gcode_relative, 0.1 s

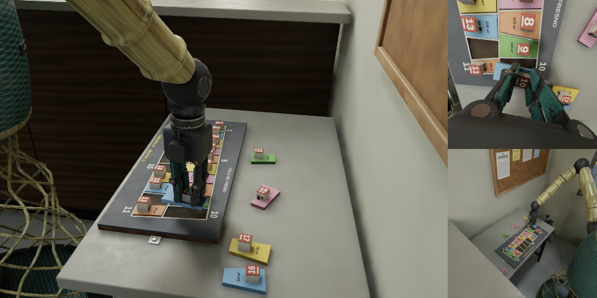R 551 -449 81, -1 0 -100, 82 -57 0, 23. Base. Camera 457 -1090 541, 22 84 -49, 97 -24 1

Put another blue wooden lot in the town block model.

G91 G1 X1.1 Y2.8 Z-8.6 A-0.1 B0.0 C3.6 S0.1
